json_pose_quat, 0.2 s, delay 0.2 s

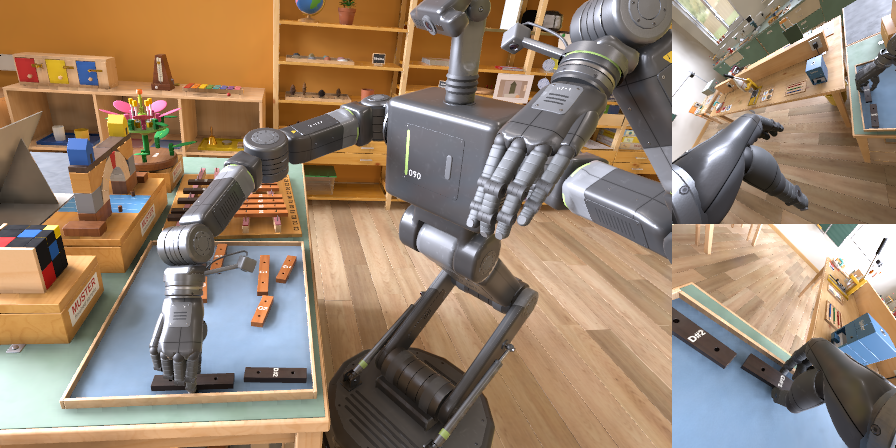R 667 8 22, 0 0 -100, 56 83 0, 11, tips 15 29 125, 15 66 126, 7 43 74, -10 40 66, -22 39 60. L 416 343 402, 0 0 -100, -100 0 0, 96, tips 15 12 123, 21 -106 124, 4 -106 125, -13 -107 122, -28 -104 102. Base. Camera 862 548 586, -60 -67 -44, -76 65 7
{"right": {"position": [0.667, 0.008, 0.022], "rotation": [0.002, -0.294, -0.956, 0.001], "gripper": 0.011, "thumb": [0.015, 0.029, 0.125], "index": [0.015, 0.066, 0.126], "middle": [0.007, 0.043, 0.074], "ring": [-0.010, 0.040, 0.066], "little": [-0.022, 0.039, 0.060]}, "left": {"position": [0.416, 0.343, 0.402], "rotation": [0.001, 0.708, -0.707, 0.000], "gripper": 0.096, "thumb": [0.015, 0.012, 0.123], "index": [0.021, -0.106, 0.124], "middle": [0.004, -0.106, 0.125], "ring": [-0.013, -0.107, 0.122], "little": [-0.028, -0.104, 0.102]}, "base": [0.000, 0.000, 0.000]}

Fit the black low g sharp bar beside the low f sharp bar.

{"right": {"position": [0.666, 0.007, 0.028], "rotation": [0.003, -0.293, -0.956, 0.003], "gripper": 0.000, "thumb": [0.016, 0.037, 0.123], "index": [0.016, 0.057, 0.124], "middle": [0.007, 0.044, 0.071], "ring": [-0.010, 0.040, 0.063], "little": [-0.021, 0.039, 0.057]}}
